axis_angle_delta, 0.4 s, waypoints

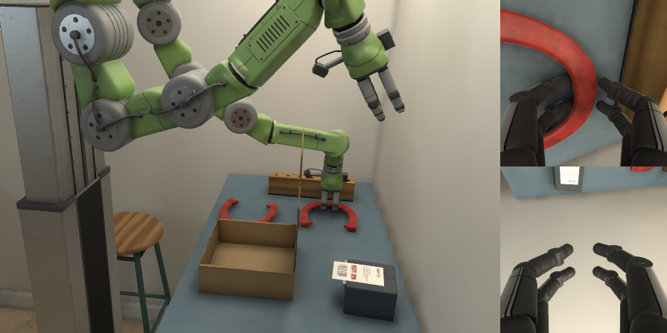R 628 -171 488, 50 29 -82, -8 95 29, 25, tips 18 -21 146, 18 21 147, -18 21 147, -18 -21 147. L 579 406 22, 1 34 -94, 3 94 34, 36, tips 18 26 147, 18 -26 146, -18 -26 146, -18 27 147. Base. Camera 481 -1043 670, -11 93 -35, 99 13 3

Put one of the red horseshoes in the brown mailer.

right position: 0.1 0.1 0.0; gripper: 2.5; thumb: 0.0 0.0 0.0; index: 0.0 0.0 0.0; middle: 0.0 0.0 0.0; ring: 0.0 0.0 0.0
left position: -0.1 0.0 -0.4; rotation: 0.07 -0.09 -0.99 0.5; gripper: 2.6; thumb: 0.0 -0.2 0.0; index: 0.0 0.7 0.1; middle: 0.0 0.6 0.1; ring: 0.0 -0.8 0.0
base: 0.0 0.0 0.0
